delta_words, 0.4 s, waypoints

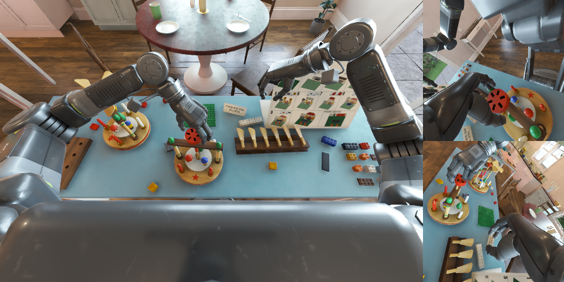R 197 379 371, 0 100 1, -91 0 41, 22, tips 15 28 125, 24 65 126, 6 65 125, -10 40 66, -21 39 60. L -59 437 256, 0 100 -3, -85 1 52, 75, tips 15 -2 125, 24 -92 126, 6 -91 126, -10 -41 63, -22 -40 57. Base. Head 0 62. Camera 705, 0 89 47, 100 0 0

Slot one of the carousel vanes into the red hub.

R left 24 down 80 near 25 ccw 9 open 1t500500500i500499500m500500500r500500499l500500499 L left 43 up 52 away 15 ccw 10t500500500i500500500m500499500r500500503l500500501 B500500500
